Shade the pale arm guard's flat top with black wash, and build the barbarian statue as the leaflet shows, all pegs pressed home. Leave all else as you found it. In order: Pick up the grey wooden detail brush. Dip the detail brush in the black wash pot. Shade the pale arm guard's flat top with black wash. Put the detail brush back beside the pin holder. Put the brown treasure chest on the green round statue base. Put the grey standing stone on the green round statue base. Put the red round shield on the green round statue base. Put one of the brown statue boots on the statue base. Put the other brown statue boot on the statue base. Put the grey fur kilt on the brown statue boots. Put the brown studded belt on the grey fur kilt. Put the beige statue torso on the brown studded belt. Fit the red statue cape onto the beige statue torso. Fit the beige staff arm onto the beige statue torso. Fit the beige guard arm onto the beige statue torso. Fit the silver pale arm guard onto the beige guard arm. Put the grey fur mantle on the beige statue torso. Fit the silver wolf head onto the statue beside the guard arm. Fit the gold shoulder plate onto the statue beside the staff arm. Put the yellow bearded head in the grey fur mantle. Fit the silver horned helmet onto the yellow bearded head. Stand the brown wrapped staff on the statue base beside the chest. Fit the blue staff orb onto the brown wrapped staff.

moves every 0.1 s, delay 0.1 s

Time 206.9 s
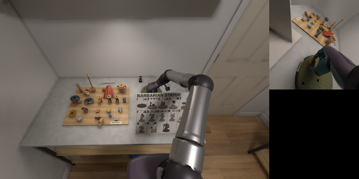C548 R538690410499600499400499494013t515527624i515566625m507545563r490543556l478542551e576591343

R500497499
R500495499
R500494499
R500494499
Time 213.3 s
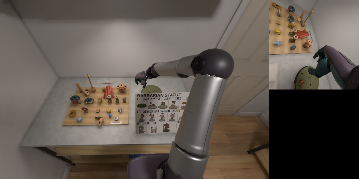C548 R512654405508599509425500567024t515520624i515574625m506543574r490540566l479539559e551546320

R456481492503523497500
R457484493502522497500e417490472
R457488493502521497500e418499471
R460499493502522497500e418509473
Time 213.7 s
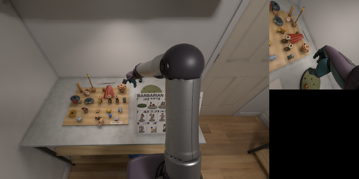C548 R495648403513599508448500585024t515520624i515574625m506543574r490540566l479539559e525541310

R462512493502523496500e413522475
R470526495502524496500e413534479
R479536497502524495500
R489544499501524495500
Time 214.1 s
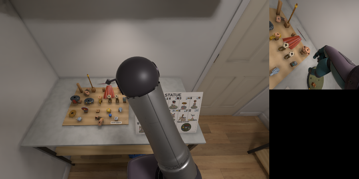C548 R485654401518598506469500595024t515520624i515574625m506543574r490540566l479539559e498550303

R495546500501523495500
R499545500501522496500
R500542499501521496500
R501534499501517497500
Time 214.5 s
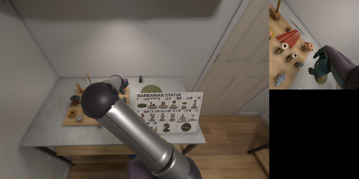C548 R484670401525597500498501600024t515520624i515574625m506543574r490540566l479539559e478569301

R501526499500512498500
R501517499
R501511499
R501505499500501500500
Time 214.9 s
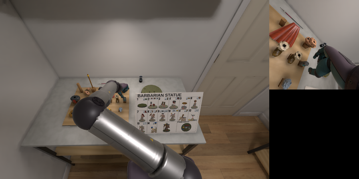C548 R484677401526596497509501600024t515520624i515574625m506543574r490540566l479539559e473578301

hold
hold
hold
hold
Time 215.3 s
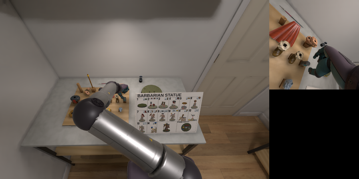C548 R484679401526596497509501600024t515520624i515574625m506543574r490540566l479539559e473578301

hold
R502499499
hold
hold
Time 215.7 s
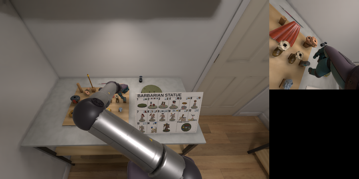C548 R484679401526596497509501600024t515520624i515574625m506543574r490540566l479539559e473578301

R502499499
hold
hold
hold
